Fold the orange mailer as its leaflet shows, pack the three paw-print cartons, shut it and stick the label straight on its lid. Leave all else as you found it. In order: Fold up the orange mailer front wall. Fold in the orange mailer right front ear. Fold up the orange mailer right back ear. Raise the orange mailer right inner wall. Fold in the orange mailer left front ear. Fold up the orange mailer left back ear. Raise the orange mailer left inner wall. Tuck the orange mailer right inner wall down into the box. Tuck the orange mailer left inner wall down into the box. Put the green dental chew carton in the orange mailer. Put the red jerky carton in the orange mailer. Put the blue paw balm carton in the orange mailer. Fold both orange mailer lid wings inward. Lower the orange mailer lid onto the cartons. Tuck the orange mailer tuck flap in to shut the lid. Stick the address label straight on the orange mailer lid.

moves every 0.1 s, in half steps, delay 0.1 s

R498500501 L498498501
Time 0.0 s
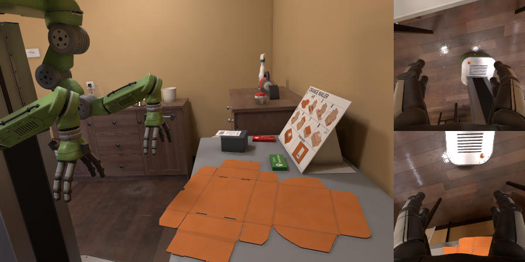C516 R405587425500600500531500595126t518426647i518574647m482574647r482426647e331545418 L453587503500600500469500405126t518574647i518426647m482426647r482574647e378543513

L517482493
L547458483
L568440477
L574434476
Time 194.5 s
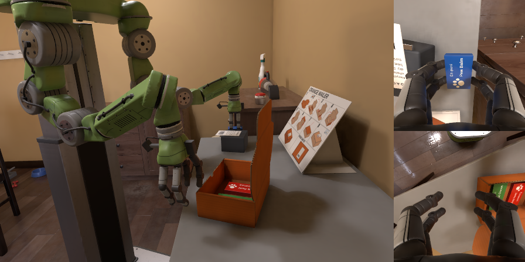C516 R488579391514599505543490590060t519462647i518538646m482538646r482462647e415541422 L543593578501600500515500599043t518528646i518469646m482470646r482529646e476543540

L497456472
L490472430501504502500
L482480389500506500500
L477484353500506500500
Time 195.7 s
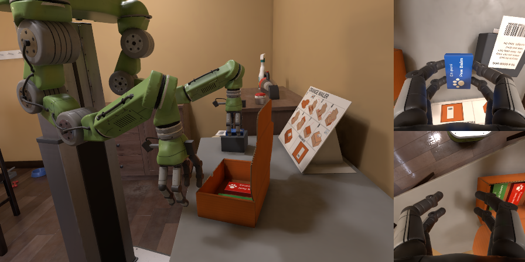C516 R488579390514599505543490590060t519462647i518538646m482538646r482462647e415541422 L534581513501600501525499597043t518528646i518469646m482470646r482529646e460538519

L481498368496506501500
L482498370496506501500
L482498370498506501500
L481498368498506501500e523494454
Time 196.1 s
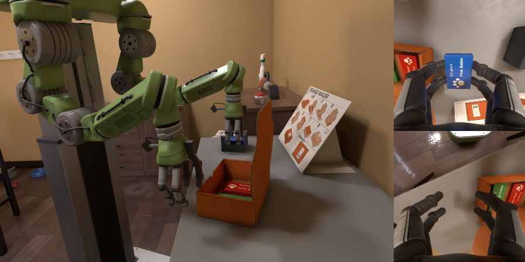C516 R488579390514599505543490590060t519462647i518538646m482538646r482462647e415541423 L530581482500600501530499595043t518528646i518469646m482470646r482529646e462535510

L483498368498506499500e528494449
Re502500499 L484500370498506499500e528494443
L482500370498506499500
L481506368496506501500
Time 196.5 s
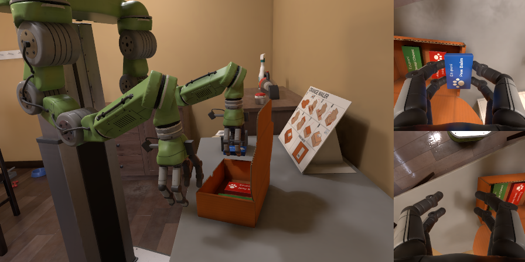C516 R488579390514599505543490590060t519462647i518538646m482538646r482462647e415541422 L527581455500600501534499594043t518528646i518469646m482470646r482529646e467534499

L481508368496506501500
L482510370498506499500
L482510379498506499500
L487506423
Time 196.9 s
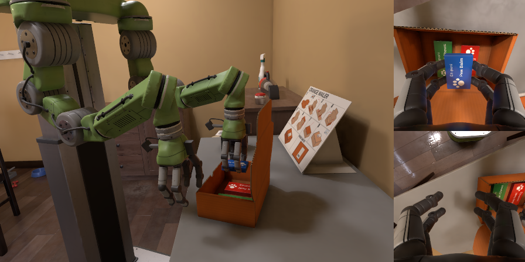C516 R488579390514599505543490590060t519462647i518538646m482538646r482462647e415541423 L523583428500600501538499593043t518528646i518469646m482470646r482529646e473529483

L494500471
hold
hold
hold
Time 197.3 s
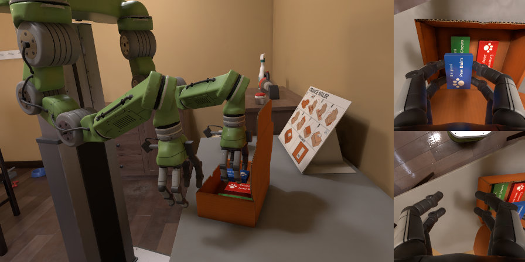C516 R488579390514599505543490590060t519462647i518538646m482538646r482462647e415541423 L522584421500600500539500592043t518528646i518469646m482470646r482529646e473529480

hold
hold
hold
hold
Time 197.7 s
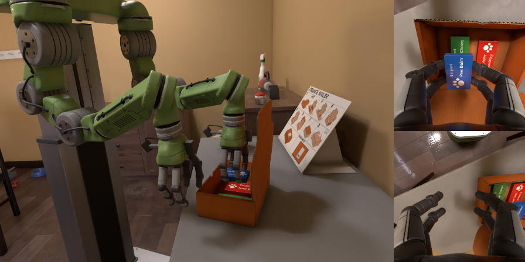C516 R488579390514599505543490590060t519462647i518538646m482538646r482462647e415541423 L522584421500600500539500592043t518528646i518469646m482470646r482529646e473529480

L501500504t501465485i500550473m500550473r500453476
hold
hold
hold
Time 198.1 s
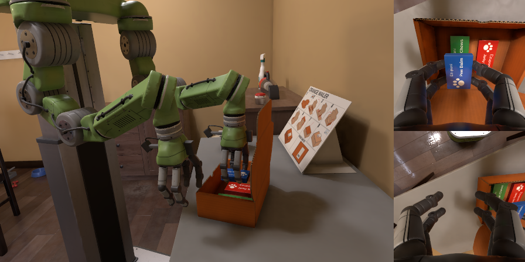C516 R488579390514599505543490590060t519462647i518538646m482538646r482462647e415541423 L523584421500600500539500592043t519528646i518469646m482470646r482529646e474529480

L498556501
L498608501
L497606505
L501560502
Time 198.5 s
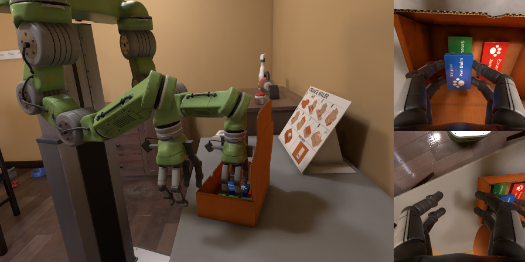C516 R488579390514599505543490590060t519462647i518538646m482538646r482462647e415541423 L523600421499600501539500592043t519528646i518469646m482470646r482529646e474535480

L499526502
L497508503
hold
hold
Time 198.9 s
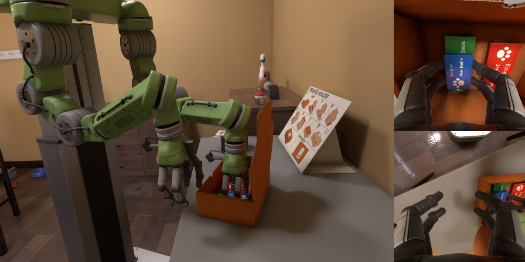C516 R488579390514599505543490590060t519462647i518538646m482538646r482462647e415541423 L523604421500600500539500592043t519528646i518469646m482470646r482529646e473537481

Lt500473490i500540483m500539483r500463485
Lt500491498i500515497m500515497r500486497
Lt500501500i500500501m500500501r500500501
Lt500501500i500499500m500499500r500501500
Lt500501500i500498500m500499500r500501500
Lt500501499i500498499m500498499r500501499
